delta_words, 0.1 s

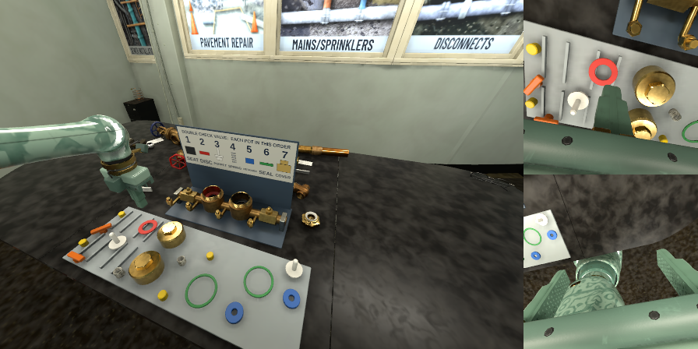R 304 92 94, 1 100 0, 94 0 -35, 110. L -348 380 385, 0 100 0, 95 0 -32, 0. Base. Head 6 36. Camera 500, 0 59 81, 100 0 0

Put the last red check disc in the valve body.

R right 0 L left 15 down 21 near 6 tipaway 0 open 2 B500500500
